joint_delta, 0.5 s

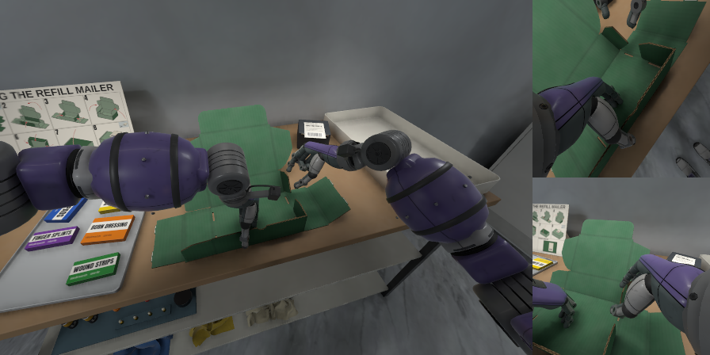R joints 61 37 -28 101 64 -60 28, 570 -107 113, -1 56 -83, 97 21 13, 25, tips 15 19 125, 15 74 125, 6 43 75, -10 40 66. L joints 109 27 -100 103 66 -72 70, 463 17 32, -35 6 -93, -91 19 35, 68, tips 15 -6 124, 21 -89 125, 4 -89 125, -12 -89 121. Torso joints 435. Base. Head -4 42. Camera 166 -5 474, 74 -5 -67, -7 -100 0

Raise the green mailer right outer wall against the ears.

R524553541331654447319501t500500500i500500500m500500500r500500500 L492491494479513498486508t500499500i501482497r500500500 B500500500
